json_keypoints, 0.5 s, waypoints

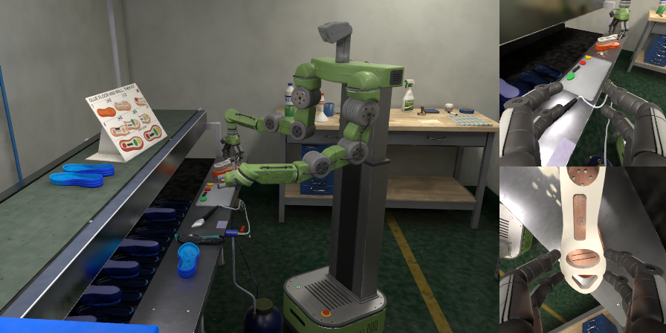R 277 -653 75, 0 0 -100, 37 -93 0, 58, tips 19 -37 146, 18 37 146, -18 38 146, -18 -36 146. L 562 -76 182, -9 -90 -44, -100 10 0, 55, tips 19 36 147, 18 -36 147, -18 -36 146, -18 36 147. Base. Camera 1270 1549 869, -42 -84 -33, -89 45 -1
{"right": {"points": [277.5, -652.5, 194.9, 262.6, -616.0, 74.9, 291.5, -689.0, 74.8], "thumb": [18.6, -37.4, 146.2], "index": [18.4, 37.0, 146.2], "middle": [-18.4, 38.1, 146.3], "ring": [-18.4, -36.1, 146.2]}, "left": {"points": [572.3, 31.8, 234.0, 524.4, -72.0, 181.6, 599.5, -79.3, 181.7], "thumb": [18.6, 35.8, 146.7], "index": [18.4, -35.6, 146.7], "middle": [-18.4, -35.7, 146.5], "ring": [-18.4, 36.2, 146.9]}, "base": [0.0, 0.0, 0.000]}

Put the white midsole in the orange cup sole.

{"right": {"points": [284.4, -652.1, 164.0, 266.0, -624.7, 44.3, 290.7, -683.3, 44.0], "thumb": [18.5, -32.0, 145.6], "index": [18.4, 31.0, 145.5], "middle": [-18.4, 31.0, 145.6], "ring": [-18.4, -30.4, 145.5]}, "left": {"points": [572.2, 31.4, 234.0, 524.4, -72.4, 181.7, 599.3, -79.7, 181.8], "index": [18.4, -35.3, 146.7], "middle": [-18.4, -35.1, 146.5], "ring": [-18.4, 35.9, 146.9]}, "base": [-0.1, -0.1, 0.000]}
